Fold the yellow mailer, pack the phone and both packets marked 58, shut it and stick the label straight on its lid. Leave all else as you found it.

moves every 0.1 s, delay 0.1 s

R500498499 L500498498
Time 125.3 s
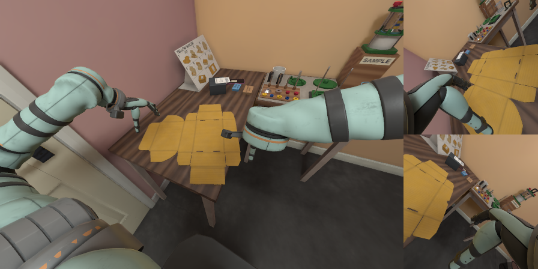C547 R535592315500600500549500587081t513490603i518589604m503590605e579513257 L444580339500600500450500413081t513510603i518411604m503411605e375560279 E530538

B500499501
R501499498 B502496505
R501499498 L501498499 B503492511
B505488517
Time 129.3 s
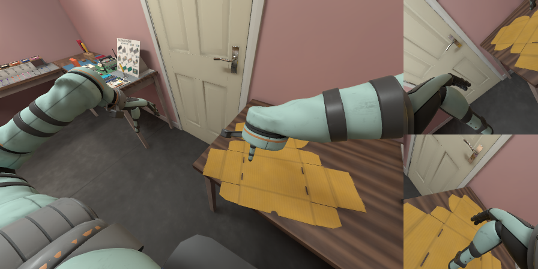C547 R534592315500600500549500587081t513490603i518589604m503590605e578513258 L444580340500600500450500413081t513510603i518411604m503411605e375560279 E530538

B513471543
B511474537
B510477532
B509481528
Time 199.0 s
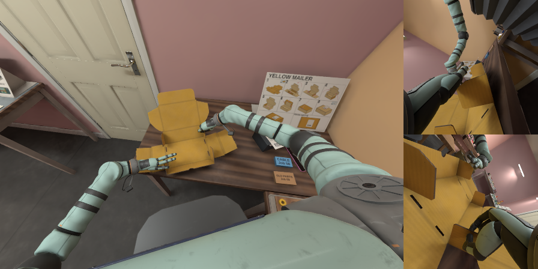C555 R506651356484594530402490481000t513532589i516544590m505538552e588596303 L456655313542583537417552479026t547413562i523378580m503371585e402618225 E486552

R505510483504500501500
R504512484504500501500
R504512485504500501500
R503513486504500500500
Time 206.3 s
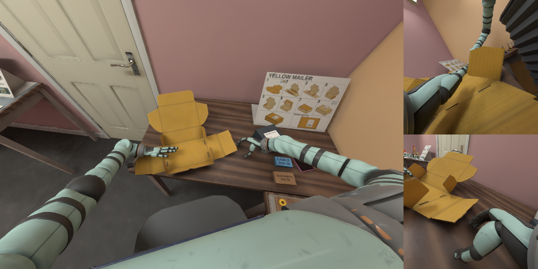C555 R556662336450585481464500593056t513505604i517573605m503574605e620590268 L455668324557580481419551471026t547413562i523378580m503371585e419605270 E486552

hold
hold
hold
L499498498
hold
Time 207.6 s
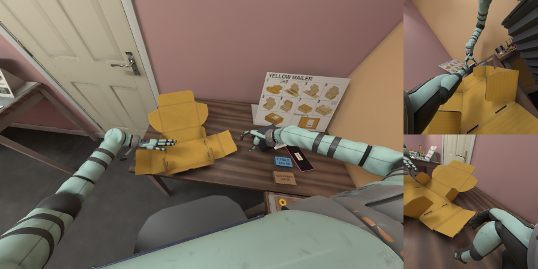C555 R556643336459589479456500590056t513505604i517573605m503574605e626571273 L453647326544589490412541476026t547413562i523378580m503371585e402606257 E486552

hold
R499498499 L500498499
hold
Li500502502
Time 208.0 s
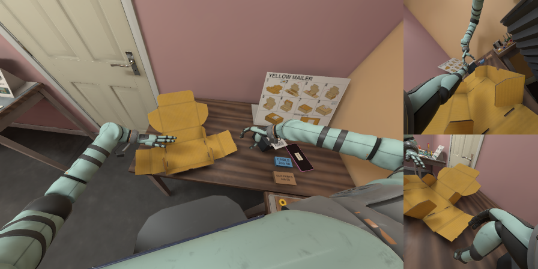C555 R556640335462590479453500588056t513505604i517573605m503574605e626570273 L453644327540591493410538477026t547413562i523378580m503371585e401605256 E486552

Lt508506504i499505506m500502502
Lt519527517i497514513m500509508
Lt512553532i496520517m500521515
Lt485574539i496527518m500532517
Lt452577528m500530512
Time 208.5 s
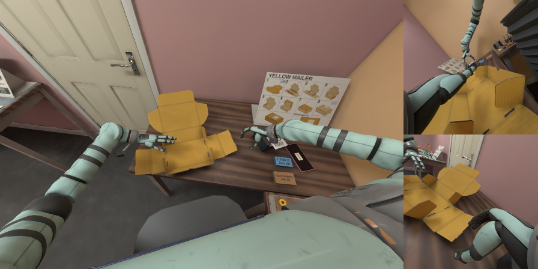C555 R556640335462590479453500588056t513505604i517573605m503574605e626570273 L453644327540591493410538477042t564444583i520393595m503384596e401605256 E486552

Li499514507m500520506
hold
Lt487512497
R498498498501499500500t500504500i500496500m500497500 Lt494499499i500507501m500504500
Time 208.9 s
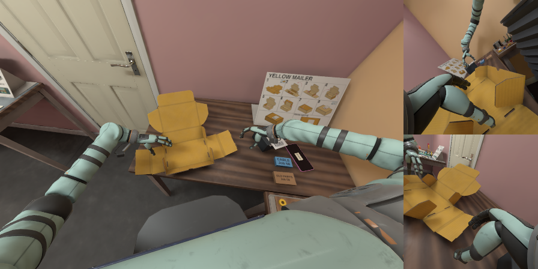C555 R556640335462590479453500588056t513505604i517573605m503574605e626570273 L453644327540591493410538477081t517507604i518410604m503409605e401605256 E486552

R491495495506492498500t500510500i500491500m500492500 L498498502501500502500t497490500i500512501m500509500
R483493493512485496500t500513500i500487500m500488500 L497497506503499503500t498485501i500514501m500512500
R480492492515483496500t500512500i500489500m500488500 L496497507503499504500t499487500i500512500m500512500
R479492491515483496500t500503500i500498500m500499500 L496497507503499504500t500487500i500512500m500512500
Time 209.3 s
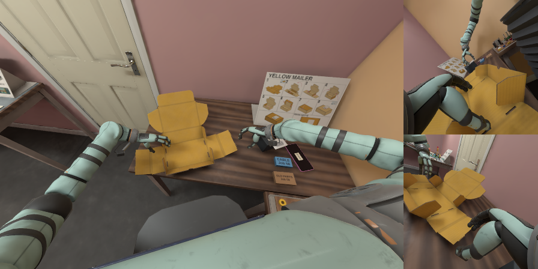C555 R551639334468593485440492579038t513514604i517564605m503565605e626571273 L453643329538593495409536477064t513498605i518424605m504419605e401604258 E486552

R479493490514482496500t500511498i500493499m500497499 L497497506503499504500t500487500i500511500m500512500
R480493490514482496500t500501500i500498500m500497500 L497497506503499504500t500485500i500512500m500512500
R480493491514482496500t500503500i500497500m500497500 L497497507503498504500t500487500i500512500m500512500
R480494491514482496500t501511497i500491498m500494499 L497497507503498504500t500490500i500513500m500512500
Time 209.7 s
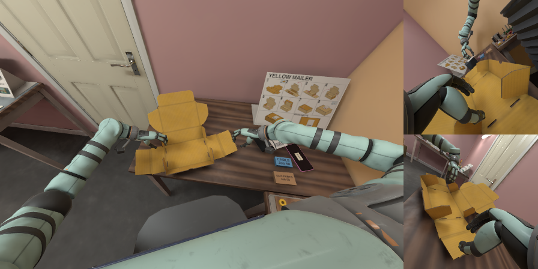C555 R543636330476597499420481557025t513522604i517558605m503561605e625574275 L451643332532595500408531477035t512483605i518437606m504433605e401603259 E486552

R480495490515482496500t500499500i501500500m500500501 L497497506503499504500i500506500m500512500
R480496490515482496500t500507499i500495499m500497499 L497498506503499503500i500506500m500505500
R480497490514482496500t499493502i500505501m500501501 L497498507503499503500t500497500m500506500
R480498489514482496500 L498498507504499504500t500498499i500504499m500501499
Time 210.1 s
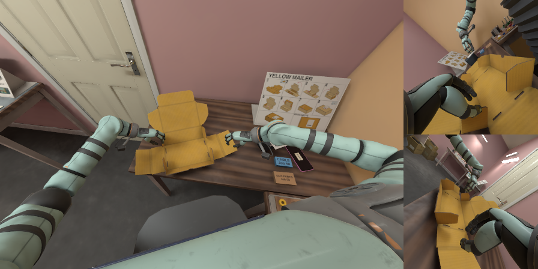C555 R534635327481597515407477528018t513525603i518555604m503558605e622578277 L450642336527596504407527477017t512475605i518447606m504444606e401602261 E486552

R480499490514482496500i500504501 L498500506504499504500t501491498i499507498m500504499
R480500490514482496500 L498502506503499504500t500499500i500501500m500501500
R480501490514483496500t500499500 L499503504502499503500t501495499i500503499m500502500
R480504491514484496500 L500505502502499503500t500503501i500496501
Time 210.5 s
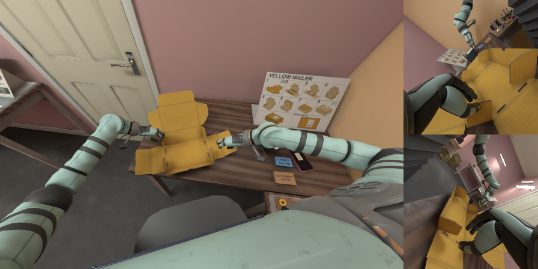C555 R525635324481593530402481497026t512520604i518558605m503559606e619583280 L449643339521597509405522477009t513471604i518451605m504447605e402602262 E486552

R479512495510487497500 L501506501m500501500
R479520500506492498500 L501506500i500497501
R485523505 L501506500
R492520507t500502500i500497500m500497500 L501506500
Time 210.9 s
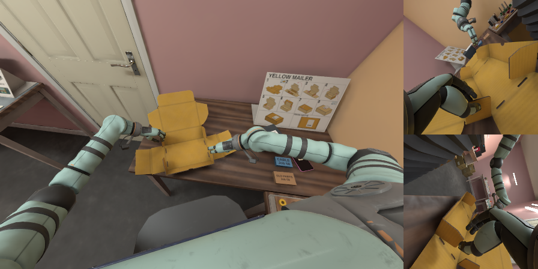C555 R517642323479589539403486479026t512520604i518558605m503559606e612591284 L449646340519598511405521476011t513473604i518449605m504448605e403603262 E486552

R496513505t500503500i500498500m500498500 L501506500
R498507503t501510498i500494499m500496499 L502505500
R499505502t500501500i500499500m500499500 L502505499
R499504501t501506499i500495499m500497499 L501504499t500497500i500503500m500502500
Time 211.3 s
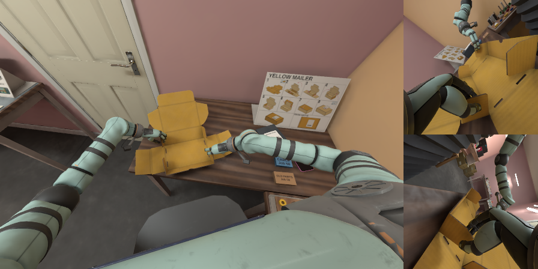C555 R515648326479589539403486479018t513525604i518555605m503556605e610594284 L450650340519598511405521476012t513473604i518449605m504448605e405604262 E486552

R499502500t500498501i500500501m500498500 L500502499t500495500i500506500m500505500
Rt500502501i500496500m500495500
Rt500502501 L500499499t500495500i500506500m500505500
Rt500504500i500495500m500495500 Lt500495500i500506500m500505500
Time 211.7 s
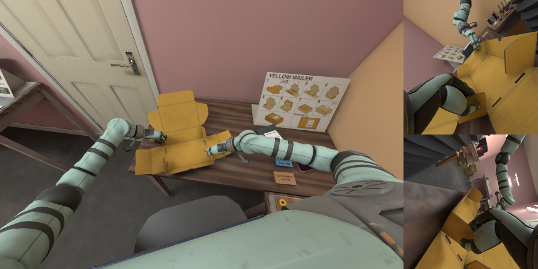C555 R515649326479590539403486479014t513526604i517552605m503553605e609594285 L450651340519598511405521476003t513469605i518454606m504453605e406604262 E486552

Rt500505500i500496500m500495500 Lt500498500m500505500
Rt500505500i500496500m500495500 Lt500494498i499505498m500501499
Ri500495500m500495500 Lt502483493i499510495m500504497
Rt500505500i500495500m500495500 Lt503472486i498514492m500506495
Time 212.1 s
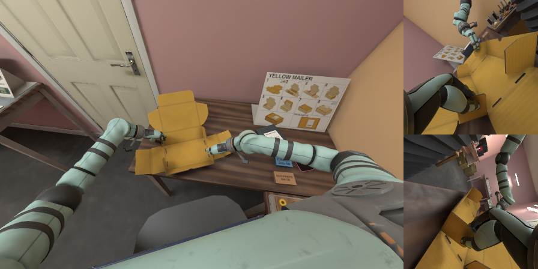C555 R515649326479589539403486479004t513531605i517548605m503547605e609594285 L450651340519598511405521476000t513469605i518458605m504455605e406604262 E486552

Rt499505500i500495500m500495500 Lt504471485i499515492m500507496
Rt500508497i500496498m500498499 Lt504470485i498517491m501509496
Rt502519491i499490494m500495496 Lt504472486i497518491
Rt504528485i499484491m501492494 Li498519491
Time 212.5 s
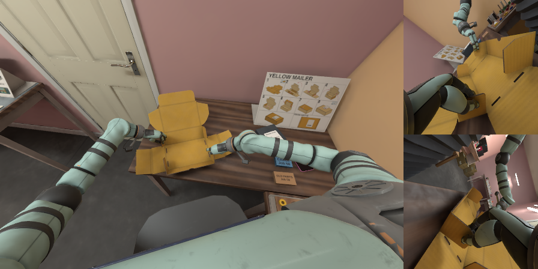C555 R515649326479589539403486479000t513533605i518544606m503545606e609594285 L450651340519598511405521476000t512466604i517457605m504455605e406604262 E486552

Rt504526486 Li498520490m500510495
Ri499483492m501490495
hold
hold
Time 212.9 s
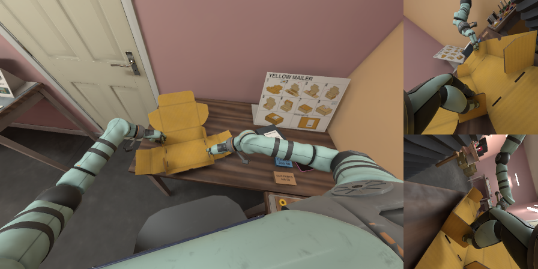C555 R515649326479590539403486479000t513535604i517544605m504545605e609594285 L450651340519598511405521476000t513466604i518457606m504455605e406604262 E486552

R499500501497500500500e496501504 L500500497503499501500
R498501504494500499500 L501502494506499501500
R497502507491499498500 L502504490510498502500
R496504509489498497500 L503506488514497504500
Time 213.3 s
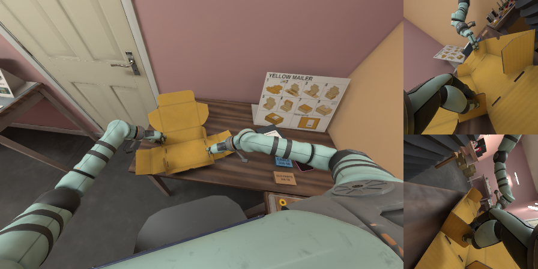C555 R514650328479592533403486479000t513535604i518544605m504545605e607593289 L450652339517597517405521476000t513466604i518457606m504455605e404607257 E486552

R496506510488498497500 L504508487517496505500
R496507510487498497500 L504509487518496504500
R496507510486498497500 L504511487519496504500
R497508510486498496500 L504511488519496505500
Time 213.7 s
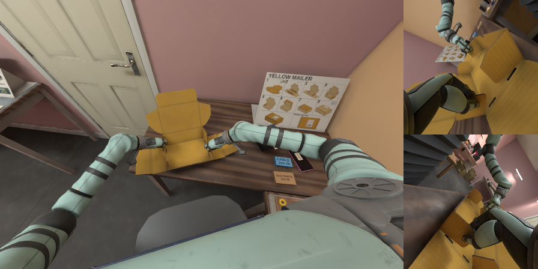C555 R513652332482597515403486479000t513535604i518544605m504545605e600592297 L452654335509590542405521476000t512466604i518457606m504455605e405615243 E486552

R497509509486498496500 L503512489519496505500
R497509508487498497500 L503513490519496505500t506472486
R498507505492499498500 L503513491517496505500
R499504501 L502511493514497504500
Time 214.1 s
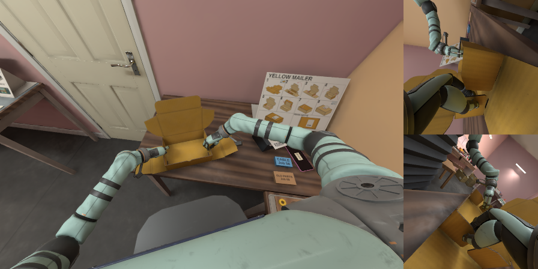C555 R511656335487599494403486479000t513535604i518544605m504545605e592593303 L453658332500575566405521476000t512466604i518458606m504455605e411622229 E486552

L501507496508498502500
R500501499500500500500
Rt503524488m500489494
hold
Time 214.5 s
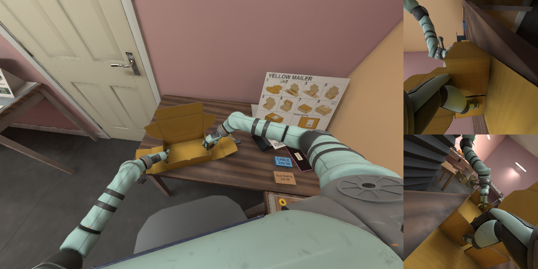C555 R511656336487599493403486479000t513535604i518544605m504545606e592593303 L454660331496568574405521476000t512466604i518458606m504455605e412623226 E486552

hold
L500505498502500500500t508472485
Rt503519491i498488494m501492495 L500506498505499500500
R500500499t501507498i499496499m501497499 L500507498505499501500t505473486
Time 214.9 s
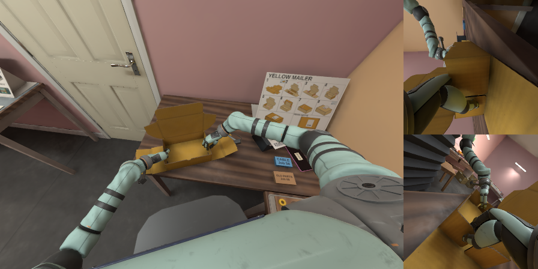C555 R511656336487599493403486479000t513535604i518544605m503545605e592593303 L454660331497566575405522476000t512466604i518458606m504455605e412623226 E486552

R500499499t500499500i500501500m500501500 L500508497505500501500
Rm500501500 L500508497505500501500
R499499500t500501500m500500499 L500508498504500502500
R499493499t501500500 L500508498
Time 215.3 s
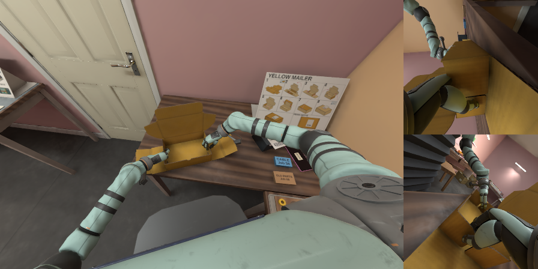C555 R511656336487599493403486479001t513533604i518546605m503547606e591593303 L453659331496564576406523475000t512466604i518458605m504454605e412623225 E486552

R500484498t501497500i501503500m500503500
R502469498t501489500i501511500m500511500
R505459498500502499500t500482499i500518499m500512499
R514467499498510498500t499481500i499518500m500514500
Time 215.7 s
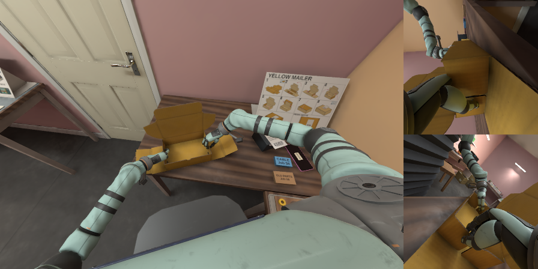C555 R512646335487599494403486480012t513528604i519551605m503552606e597586304 L453660331496565576406523475000t512466604i518458605m504454605e412623225 E486552

R523478501496518497500t499481500i499518500m500515500
R529487502495521497500i499513500m500515500
R529492502496520497500t500492500i500508500m500511500
R517495502498513498500
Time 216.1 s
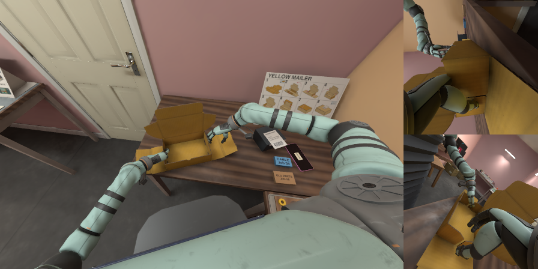C555 R523638335489599492401490507051t512507604i518572605m503570605e609577299 L453660331496565576406523475000t511466604i518458605m504454605e411623226 E486552

hold
hold
hold
hold
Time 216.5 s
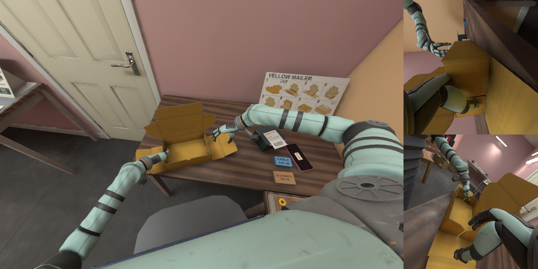C555 R526637335490599492401491514056t513505604i518574605m503573605e610576298 L453659331496565576406523475000t511466604i518458605m504454605e411623226 E486552

hold
R499500501
R498500502
hold
hold
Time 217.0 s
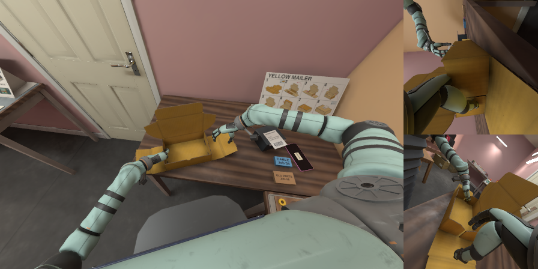C555 R526637336490599492401491514056t513505604i518574605m503573605e609576298 L453659331496565576406523475000t511466604i518458605m504454605e411623226 E486552

hold
Re500505498
Re499516492
Re498525488
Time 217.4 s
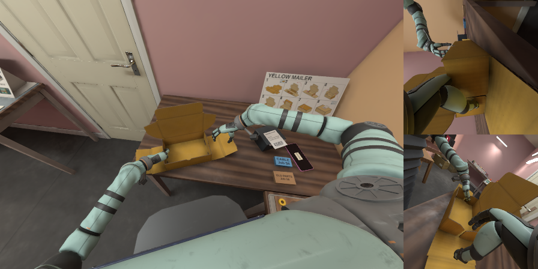C555 R526637336490599492401491514056t513505604i518574605m503573605e609579297 L453659331496565576406523475000t511466604i518458605m504454605e411623226 E486552

Re496528486
Re493530486
Re492526487
hold
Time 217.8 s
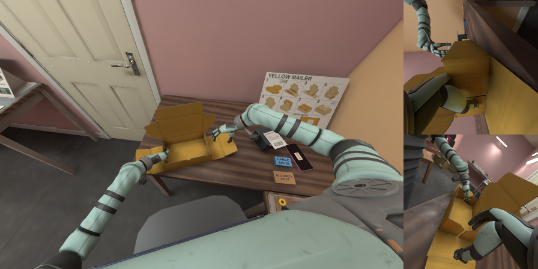C555 R526637336490599491401491514056t513505604i518574605m503573605e607592291 L453659331496565576406523475000t511466604i518458605m504454605e411623226 E486552

hold
hold
R519503500493515503500
R539507499487529506500
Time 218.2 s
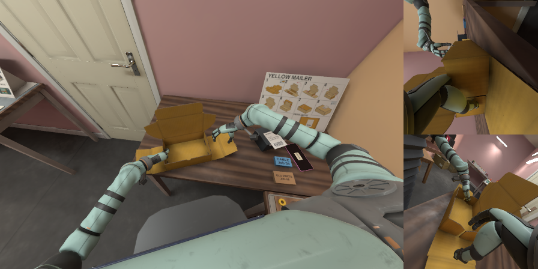C555 R529638335487598488403490523056t513505604i518574605m503573605e609592287 L453660331496565576406523475000t511466604i518458605m504454605e412623225 E486552

R546508498486533508500
R545507499486534508500e525492461
R543508499486534507500e521492464
R538512499486533506500
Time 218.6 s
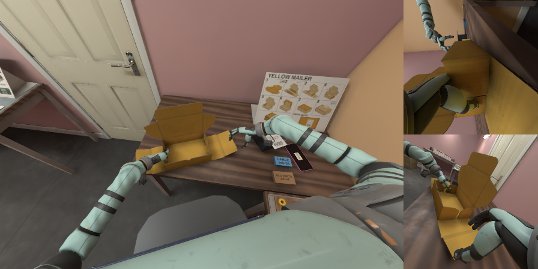C555 R549642334467592479429490570056t513505604i518574605m503573605e620588271 L453659331496565576406523476000t511466604i518458605m504454605e411623226 E486552

R527524498486533506500
R515535498487530506500
R505542498492518504500
R498541499498506501500
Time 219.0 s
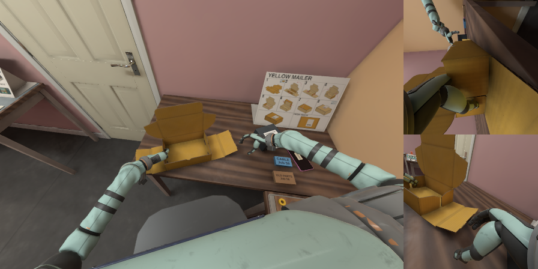C555 R557655333450585480463500593056t513505604i518574605m503573605e621592262 L453659331496565576406523475000t511466604i518458605m504454605e411623226 E486552

R496526500
hold
hold
hold
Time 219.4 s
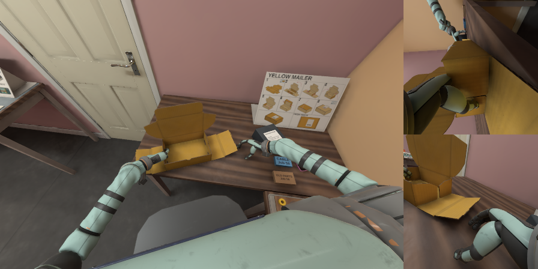C555 R556662333450585481464500593056t513505604i518574605m503573605e618596262 L453659331496565576406523475000t511466604i518458605m504454605e411623226 E486552

hold
R483500499500499500500
R468498497500497500500
R469485500503491498500
R477470504507484496500
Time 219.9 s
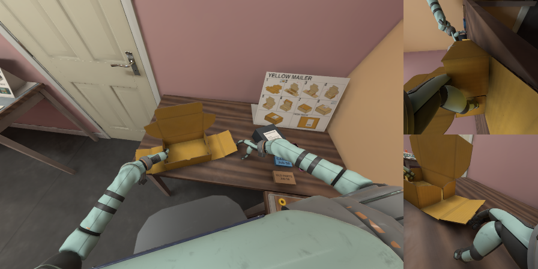C555 R548661332451585480461500592056t513505604i518574605m503573605e616597265 L453659331496565576406523475000t511466604i518458605m504454605e411623226 E486552

R479464506512476495500
R477464508518470496500
R471468508522467500500
R468474507522468502500
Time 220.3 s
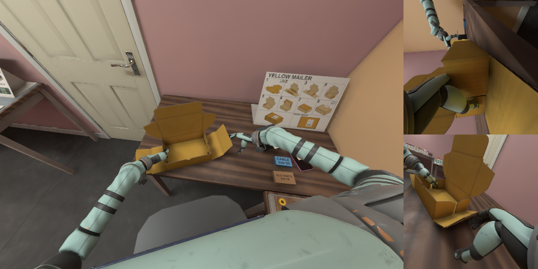C555 R539647335464592484429484569056t513505604i518573605m503573605e615594274 L453659331496565576406523476000t511466604i518458605m504454605e411623226 E486552

R478485504514480502500
R492494502505493501500
hold
hold
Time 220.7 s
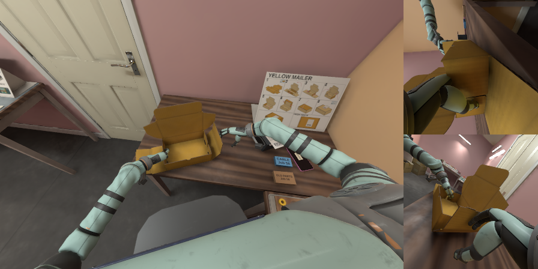C555 R532641337465593491415473545055t513505604i518573605m503573605e613596277 L453659331496565576406523476000t511466604i518458605m504454605e411623226 E486552

R478497502509487505500i500502500
R457495504518475510500
R450500505518472509500
R453508503515474505500
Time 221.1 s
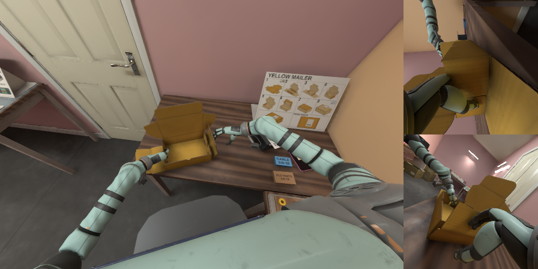C555 R520641338458591497411459518055t512505604i518573605m503573605e601604283 L453659331496565576406523476000t511466604i518458605m504454605e411623226 E486552

R463513503512481496500i500503500
R473515502512488486500
R481514502513494479500
R488511502513497477500i500501500e490492517
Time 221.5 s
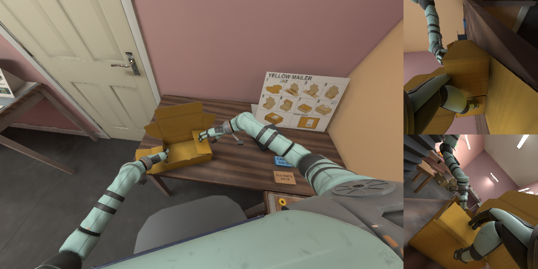C555 R506647339468595505406469486056t512505604i518575605m503573605e591605292 L453659331496565576406523475000t511466604i518458605m504454605e411623225 E486552

R494506502509499485500i500499500e493495509
hold
Ri500498500m501501500
hold
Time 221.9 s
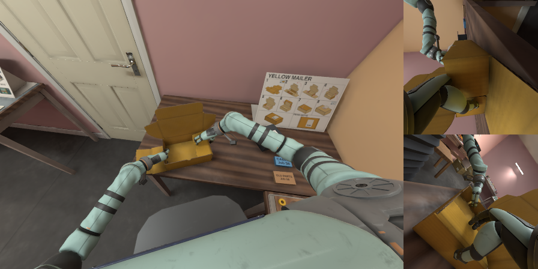C555 R505649340485598515402488483057t512505604i518575605m503573605e589604295 L453660331496565576406523475000t511466604i518458605m504454605e412623226 E486552

Ri500498500
R499500501t500502500m500499500
R499506500502498499500t500508500i500492500m500493500
R499513499505494497500t500513500i500487500m499488500
R499515499508495497500t500512500i500487500m500488500
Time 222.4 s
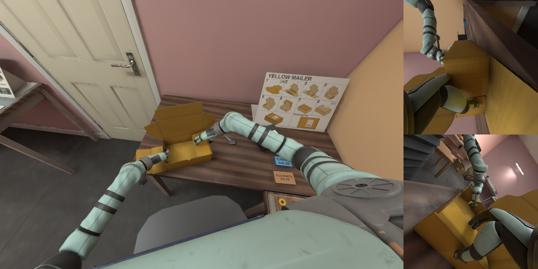C555 R505651340485597517403489480051t512508604i518572605m504571605e588605294 L453660331496565576406523475000t511466604i518458605m504454605e411623226 E486552

R500513501511498499500t501502500i500499500m500501500
R501511502512500500500t501507500i500499500m500503500
R501509503511501500500t501511499i500497500m500500499
R501508503511501500500t501508499
